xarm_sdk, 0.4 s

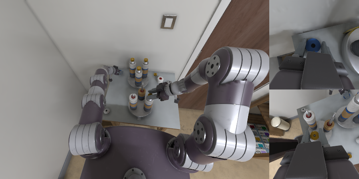R 363 -47 248, 11 70 -71, 99 -16 -1, 32. L 736 245 21, 64 -29 -71, -42 -91 -1, 54. Base. Camera 13 9 837, 54 6 -84, 12 -99 0
right.set_servo_cartesian([363.2, -46.9, 248.4, -179.1, -45.0, 80.1])
right.set_gripper_position(292)
left.set_servo_cartesian([736.1, 244.8, 20.8, -179.0, -44.8, -25.8])
left.set_gripper_position(485)
base.move(0.0, 0.0, 0.0)

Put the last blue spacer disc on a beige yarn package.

right.set_servo_cartesian([363.0, -48.3, 250.3, -179.1, -45.0, 80.1])
right.set_gripper_position(413)
left.set_servo_cartesian([732.7, 246.2, 26.3, -178.9, -44.9, -25.9])
left.set_gripper_position(388)
base.move(0.1, 0.1, 0.0)
